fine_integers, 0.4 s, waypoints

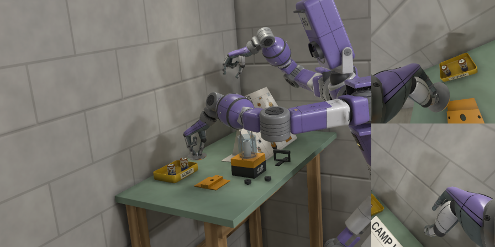R 465 -394 381, 32 -11 -94, 89 -30 34, 28, tips 16 17 124, 15 77 126, 6 44 74, -10 40 66. L 647 -23 140, 1 0 -100, -97 26 -1, 2, tips 15 -34 124, 16 -57 125, 7 -45 63, -10 -43 56. Base. Camera 588 1597 643, 5 -97 -23, -99 -3 -11
46536,-39426,38082,23116,16569,2904,2819,1552,1707,12441,1531,7678,12582,643,4374,7428,-984,4000,6595,64680,-2286,13954,-19082,24852,-129,186,1504,-3420,12430,1595,-5703,12506,677,-4511,6278,-995,-4264,5587,0,0,0

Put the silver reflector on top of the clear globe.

46545,-39460,38099,23117,16561,2896,2800,1556,1689,12441,1533,7689,12582,645,4375,7438,-983,4012,6553,52420,-7851,23263,-16511,26731,-13,0,1702,-5202,11833,1892,-4009,11820,674,-4515,6273,-992,-4233,5615,4,-4,1
